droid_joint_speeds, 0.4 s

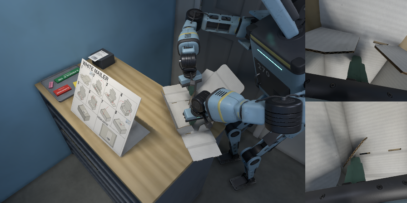R joints 122 35 -105 106 101 -76 -23, 452 -132 57, -15 8 -99, 99 1 -15, 0. L joints 128 18 -122 93 -73 48 155, 514 37 17, 1 -25 -97, 100 -1 1, 0. Torso joints 401. Base. Camera 863 635 836, -17 -69 -71, -97 26 -2

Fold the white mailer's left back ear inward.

[-0.04, -0.15, -0.06, 0.23, -0.45, 0.20, 0.49, 1.00, 0.00, 0.00, 0.00, 0.00, 0.00, 0.00, 0.00, 1.00, 0.000, 0.000, 0.000, 0.000]
